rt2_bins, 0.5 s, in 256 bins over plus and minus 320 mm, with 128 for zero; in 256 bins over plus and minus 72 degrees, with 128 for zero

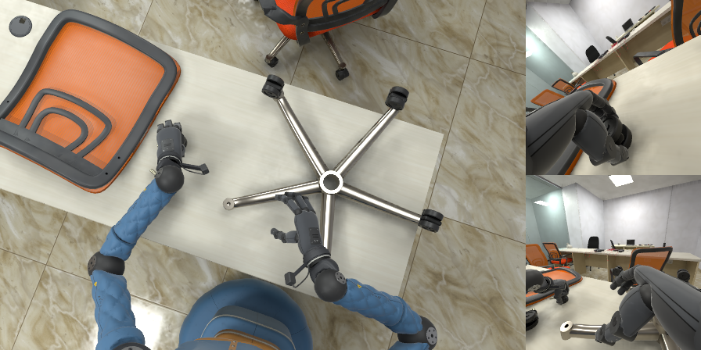R 530 53 204, 12 68 -72, 96 11 26, 72, tips 17 3 124, 28 91 125, 6 91 125, -17 92 121. L 658 407 29, 17 10 -98, -83 -52 -20, 48, tips 17 -11 124, 26 -73 125, 6 -76 125, -15 -75 121. Camera 458 68 1300, 14 5 -99, 32 -95 0

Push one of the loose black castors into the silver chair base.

0 127 141 112 97 115 144 63 128 128 128 128 128 128 128 128 128 128 128 128 128 128 128 128 128 128 223 129 117 126 127 133 126 128 130 127 128 130 128
